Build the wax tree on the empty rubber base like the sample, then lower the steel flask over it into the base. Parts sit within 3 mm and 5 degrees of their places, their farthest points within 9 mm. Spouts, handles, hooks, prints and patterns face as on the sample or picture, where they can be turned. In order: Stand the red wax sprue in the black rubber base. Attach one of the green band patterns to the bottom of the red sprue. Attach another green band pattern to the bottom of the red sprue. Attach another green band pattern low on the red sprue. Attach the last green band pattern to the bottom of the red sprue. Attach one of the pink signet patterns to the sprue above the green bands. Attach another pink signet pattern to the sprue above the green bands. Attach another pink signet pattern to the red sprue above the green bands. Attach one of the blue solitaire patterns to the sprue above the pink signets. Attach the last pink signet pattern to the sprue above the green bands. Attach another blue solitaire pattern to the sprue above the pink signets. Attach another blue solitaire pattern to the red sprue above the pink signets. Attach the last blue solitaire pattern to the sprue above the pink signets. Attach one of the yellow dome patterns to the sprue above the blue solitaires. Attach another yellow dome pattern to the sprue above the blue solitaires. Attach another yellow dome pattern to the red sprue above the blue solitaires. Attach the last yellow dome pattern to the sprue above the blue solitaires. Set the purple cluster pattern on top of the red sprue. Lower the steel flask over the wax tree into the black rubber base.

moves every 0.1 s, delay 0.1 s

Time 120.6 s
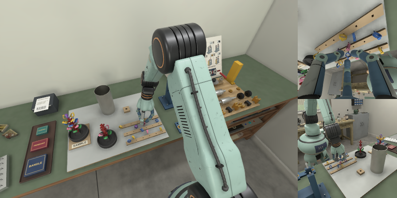C547 R491668365488595471573489432021t500482647i516509647m484509647e515542328

R502508502
R499510500
R498512498
R499511498
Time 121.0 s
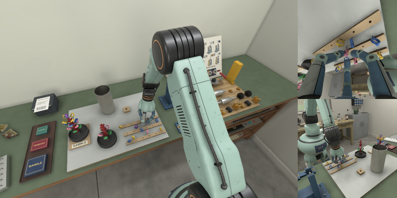C547 R492672365488595472572489432021t500482647i516509647m484509647e515544329

R500508499t500505500i495497500m505497500
R500506499
R500504499t500505500m505497500
R500502499t500505500i495497500m506497500
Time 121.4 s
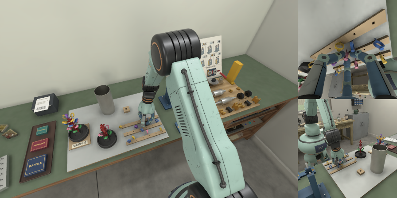C547 R491675365488595472572489432012t500486647i512507647m488507647e514546331

Rt500505500i495497500m505497500
Rt500505500i495497500m505497500
Rt500505500i494497499m506497499
R500496500t500502499i497498498m503498498
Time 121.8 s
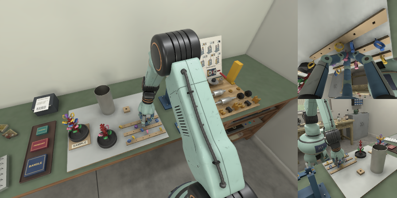C547 R491675365488595472572489432003t500491647i508505647m492504647e514546331

R500492500t500504497i494496495m507496495
R500488500t500507495i490494493m510494493
R500485500t500508495i489493492m512493492
R500485500i489493493
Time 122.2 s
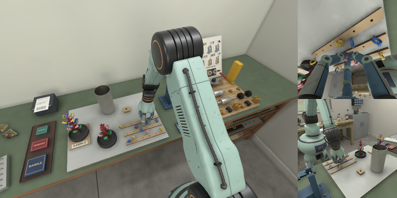C547 R491671364488595472572489432000t500492646i506504646m494504646e514544330

R500487500
R500492500i490494494
Rm510494494
hold
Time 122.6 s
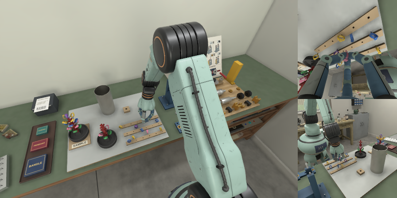C547 R491667364488595472572489432000t500492646i506504646m494504646e515541327

Rt500499500i500499500m501499500
R499499499500500501500t500503499i496497498m505497498
R495491496500499505500t500506497i491495495m509495494
R490483492500498510500t500508496i489494493m511494493
R482481484502496517500t500508496
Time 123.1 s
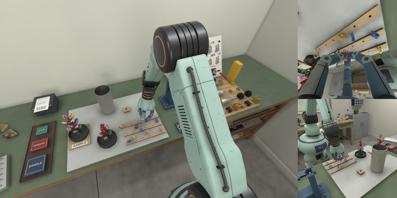C547 R490665364486595472573491432000t500491646i507504646m494504647e516540326

R476483478503494522500
R472485476506494523500
R470489476508494522500
R469491476511494520500
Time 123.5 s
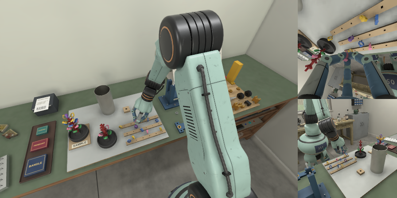C547 R480658355461589475577516438000t500492646i506504646m495503646e518533320

R468493476513495517500
R468496477514495514500
R469498479515496511500
R469500481515497508500
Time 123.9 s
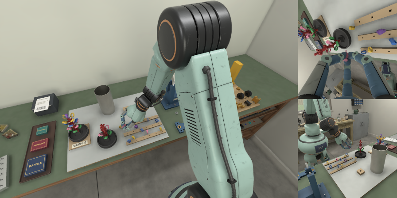C547 R466654345442580486574546451000t500492646i506504646m495503646e516528313

R471503484514498506500
R477506491511498503500
R483508497507499501500
R490505499503500501500
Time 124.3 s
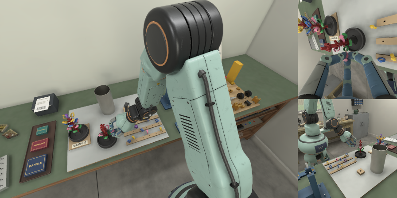C547 R454655339435576499571560463000t500492646i506504646m495503646e511528309

R497502500
hold
hold
R497502500
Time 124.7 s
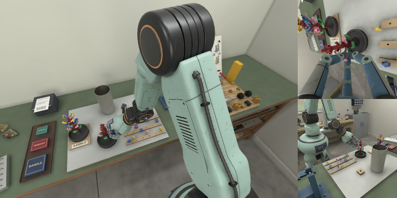C547 R451657339435576502571562467000t500492646i506504646m495503646e509529310

R494504500
R494505501
R496505502500501500500
R497504502
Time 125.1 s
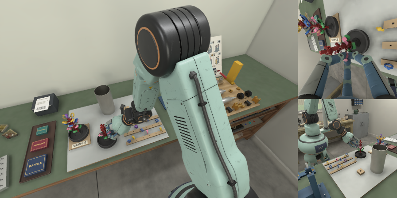C547 R449658339435576502571562466000t500492646i506504646m495503646e507530310

R498504501
R498505500500501499500
R497507501
R496509501
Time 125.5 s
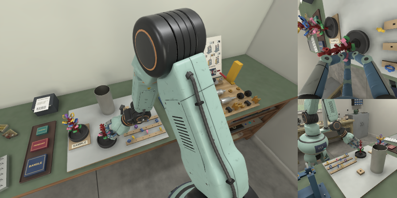C547 R448659340435576503570562465000t500492646i506504646m495503646e506531311

R496509501500501498500
hold
hold
R499503500
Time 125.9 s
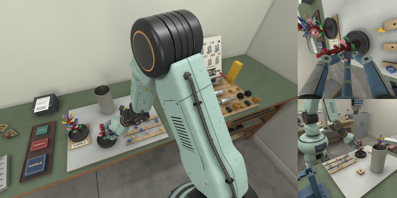C547 R447660340435576504570562465000t500491646i506503646m494503646e505531312

R499499500
R499498500
hold
hold
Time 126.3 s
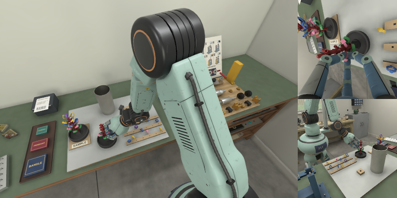C547 R447660339436577504571561465000t500492646i506503646m494503646e506531310

hold
Ri490494494
R501499500t500505497i493496495m507496495
Rt500500499i499499498m501499498
Rt500496500i504502500m496502500
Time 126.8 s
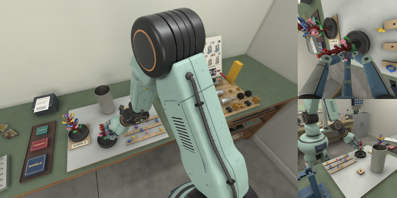C547 R448660339436577504571561465000t500492646i506504646m494503646e506531310

Rt500496501i504502501m495503501
Rt500496501m496502501
Rt500496501i504502501m496502501
R500499499
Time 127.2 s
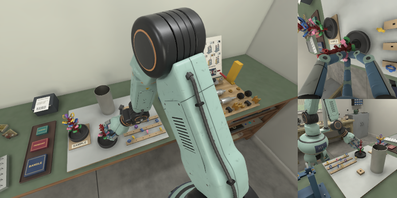C547 R448660339436577504571561465007t500488646i510506646m490506647e506530310

R501499499t500495500i504502500m497502500
R502498499t500496500
R502497499t500495500i504502500m496502500
R502496499t500497500
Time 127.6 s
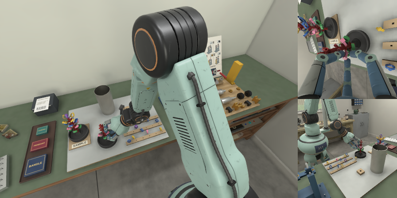C547 R448659339436577504571561465015t500483647i513507646m487507647e506530310

R504494498t500499500
R505493498
R506492497500499500500
R508492497503494500500
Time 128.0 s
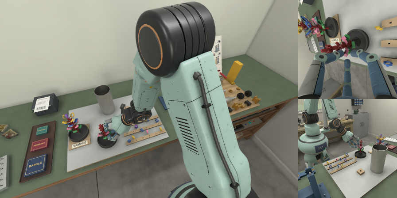C547 R450656338436577504571561465021t500481646i516509647m484509647e508528308

R510493499506489501500
R510496501509484501500
R510498502512480501500
R510499503513478502500
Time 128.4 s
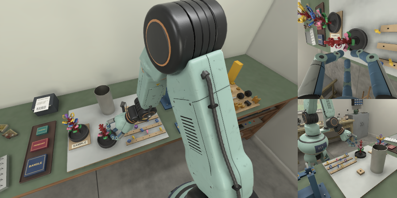C547 R454654338435576500575564486021t500481646i516509647m484509647e512526307

R509499504514477502500
R510500504516476502500
R510500504517475503500
R509500504517475503500
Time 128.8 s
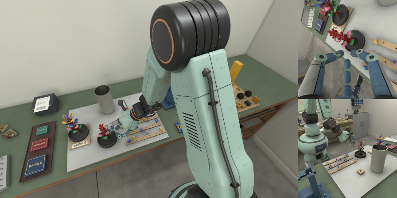C547 R458653339434575494571565527021t500481646i516509647m484509647e514527310

R510501505517474502500
R509502505518474503500
R509502505518475503500
R509501504518475503500
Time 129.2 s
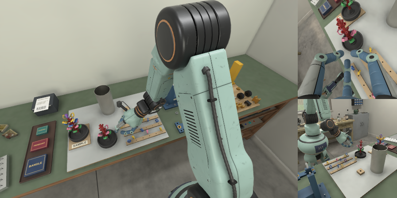C547 R463654341434574488549555568021t500481646i516509647m484509647e516528313

R509501504518475503500
R509502504518475503500
R508502505518475503500
R508502505518474503500
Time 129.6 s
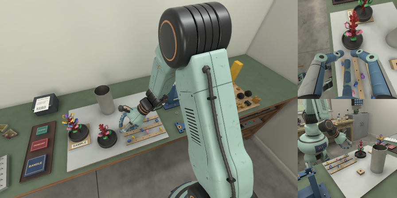C547 R467654343436575484516534593021t500481646i516509647m484509647e518529315

R508502504518475502500
R508502504519475502500
R508502504519474502500
R508502504518474502500
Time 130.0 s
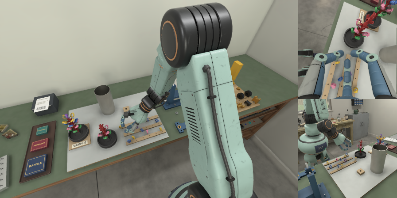C547 R470655345440578481483510598021t500481646i516509647m484509647e519530316

R508502505517474502500
R508502505517475502500
R508503504517474502500
R507503504517474501500
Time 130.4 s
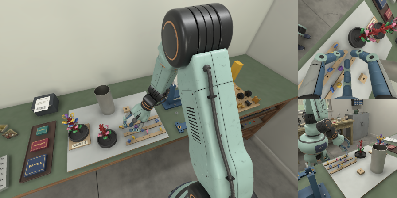C547 R474656347446582480443481580021t500481646i516509647m484509647e519530316

R507503504517474500500
R507502504516473500500
R507503504516473500500
R507503504515473499500
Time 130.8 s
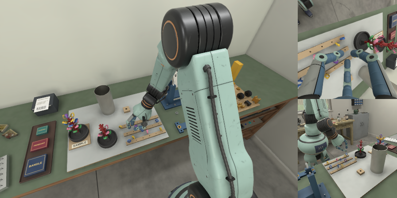C547 R477658349453586480417465544021t500481646i516509647m484509647e519530316

R507503504515473499500
R507503504514473499500
R507504504514473498500
R506504504513473497500
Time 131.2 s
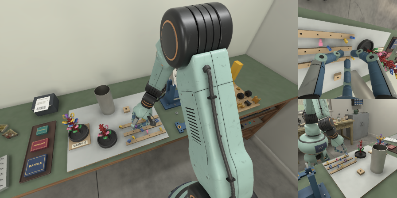C547 R481659351462591482408461499021t500481646i516509647m484509647e518530316

R506504503512474497500
R506504503510476497500
R505504503509477497500
R505504503509478496500
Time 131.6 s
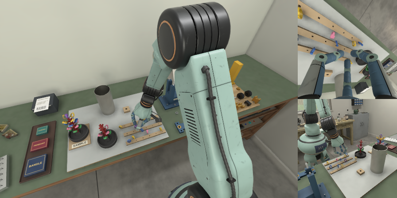C547 R483661352471595485413468462021t500481646i516509647m484509647e517529315

R505504502508479496500
R504504502507480496500
R504505502506482496500
R504505502505483496500
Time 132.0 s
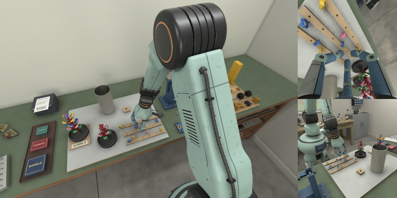C547 R486663354482598490431480430021t500481646i516509647m484509647e515529314

R503505502504484496500
R503507502504486497500
R502508501504489497500
R501505500502493498500
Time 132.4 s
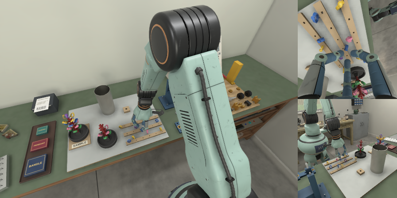C547 R487665354488599492447487416021t500481646i516509647m484509647e514531315

hold
hold
R501507498500501500500
R501513496500502500500
